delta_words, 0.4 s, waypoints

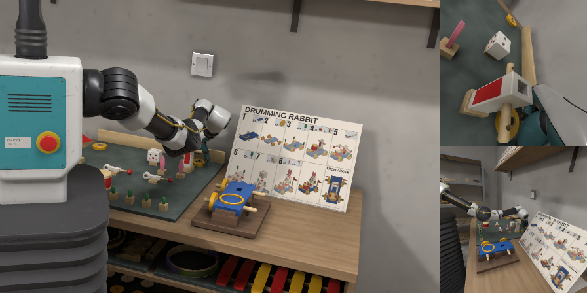R -22 656 1777, 16 97 20, -78 0 62, 43, tips 15 7 124, 15 87 126, 7 43 74, -10 40 66, -21 39 59. Base. Camera 690, 3 32 95, 100 -9 0

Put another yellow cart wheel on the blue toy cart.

R down 5 away 1 open 1t500499500i500500500m500500499r500500499l501500500 B500500500
